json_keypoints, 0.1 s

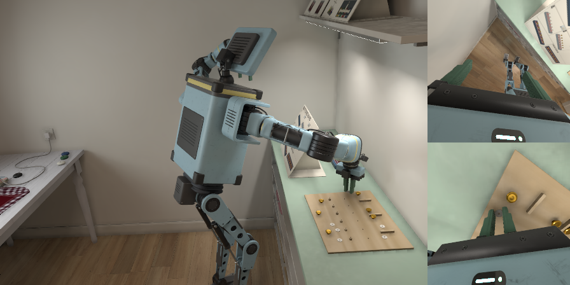R 420 -455 835, 0 1 -100, 23 -97 -1, 17. L 380 337 1249, 0 0 -100, 0 -100 0, 110. Base. Camera -656 -1427 1670, 38 85 -37, 89 -44 -10
{"right": {"points": [419.5, -455.8, 955.1, 415.3, -437.0, 835.2, 423.9, -472.9, 835.0]}, "left": {"points": [379.2, 336.9, 1368.6, 379.6, 272.5, 1248.2, 379.6, 402.5, 1248.9]}, "base": [0.0, 0.0, 0.000]}

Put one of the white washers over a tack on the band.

{"right": {"points": [424.7, -458.8, 988.1, 419.8, -442.4, 868.2, 427.6, -473.5, 868.0]}, "left": {"points": [379.0, 337.0, 1368.5, 379.4, 272.6, 1248.2, 379.5, 402.6, 1248.8]}}
